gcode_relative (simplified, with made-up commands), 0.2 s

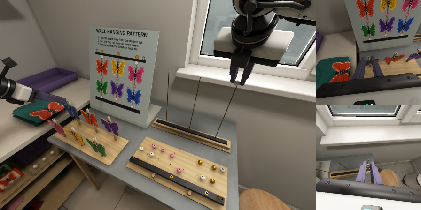R 575 -122 1069, 56 -26 -79, -42 -91 0, 16. L 501 578 913, 70 -12 -71, -17 -98 0, 23. Base. Camera 154 23 1248, 77 21 -60, 26 -96 0

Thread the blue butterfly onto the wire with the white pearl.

T1 G91 G1 X13.0 Y-6.1 Z-0.3 A0.0 B0.0 C0.0 S0.0
